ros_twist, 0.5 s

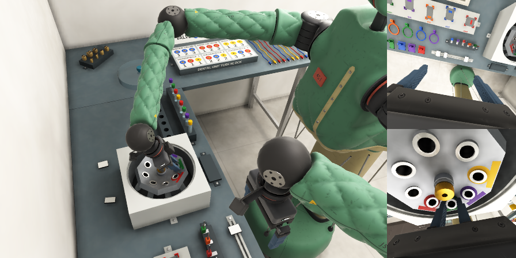R 714 9 115, -49 0 -87, 0 -100 0, 24. L 609 377 350, 0 0 -100, 0 -100 0, 110. Base. Camera 853 607 947, -23 -65 -73, -95 31 2

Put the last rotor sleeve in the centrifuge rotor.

right_twist: {linear: {x: -0.003, y: -0.001, z: -0.006}, angular: {x: 0.02, y: 0.01, z: 0.00}}
right_gripper: {position: 0.039}
left_twist: {linear: {x: 0.000, y: 0.000, z: 0.000}, angular: {x: 0.00, y: 0.00, z: 0.00}}
left_gripper: {position: 0.110}
cmd_vel: {linear: {x: 0.000, y: 0.000}, angular: {z: 0.000}}
